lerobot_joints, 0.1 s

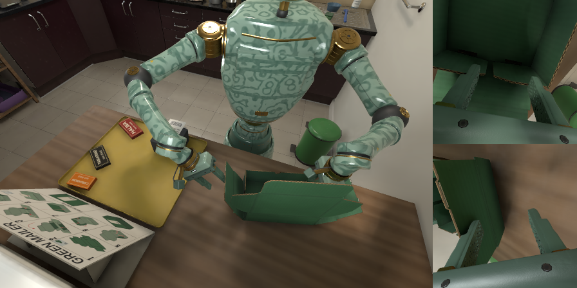R joints 83 52 -85 92 128 -64 44, 542 -178 95, 9 64 -77, 5 -77 -63, 59. L joints 75 30 -65 88 117 -124 8, 526 155 83, -7 -6 -100, -100 -4 7, 63. Torso joints 279. Base. Camera 876 -161 702, -64 -4 -77, -8 100 2
{"right_j1.pos": 83.1, "right_j2.pos": 52.2, "right_j3.pos": -84.8, "right_j4.pos": 92.0, "right_j5.pos": 128.4, "right_j6.pos": -64.0, "right_j7.pos": 44.3, "right_grip.pos": 54, "left_j1.pos": 74.8, "left_j2.pos": 30.1, "left_j3.pos": -65.0, "left_j4.pos": 88.3, "left_j5.pos": 116.9, "left_j6.pos": -124.4, "left_j7.pos": 8.0, "left_grip.pos": 58, "t1.pos": 279.4, "forward.pos": 0.0, "left.pos": 0.0, "turn_left.pos": 0.0}

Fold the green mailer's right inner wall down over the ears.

{"right_j1.pos": 86.9, "right_j2.pos": 47.9, "right_j3.pos": -87.4, "right_j4.pos": 95.0, "right_j5.pos": 122.4, "right_j6.pos": -62.3, "right_j7.pos": 53.4, "right_grip.pos": 54, "left_j1.pos": 74.2, "left_j2.pos": 29.7, "left_j3.pos": -64.8, "left_j4.pos": 87.3, "left_j5.pos": 116.3, "left_j6.pos": -124.1, "left_j7.pos": 7.2, "left_grip.pos": 58, "t1.pos": 279.0, "forward.pos": 0.1, "left.pos": -0.1, "turn_left.pos": 0.0}
